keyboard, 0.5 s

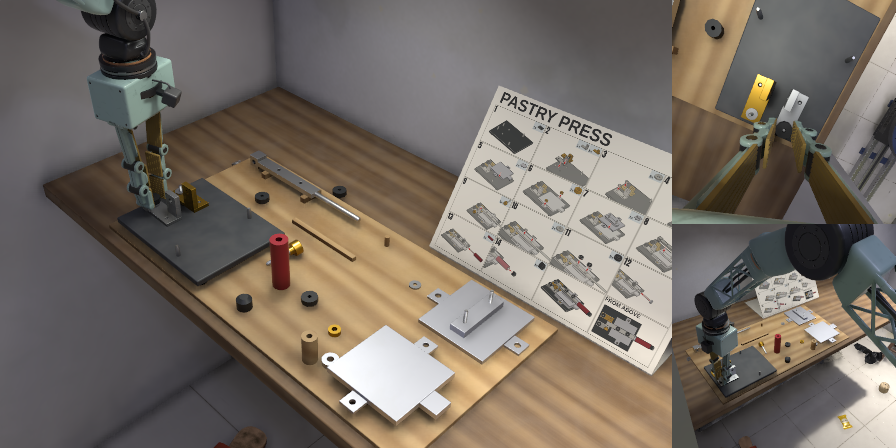R -331 776 1136, 0 100 0, -48 0 -87, 27. Base. Camera 844, 0 60 80, 100 0 0

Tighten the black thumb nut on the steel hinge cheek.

> e44 x27
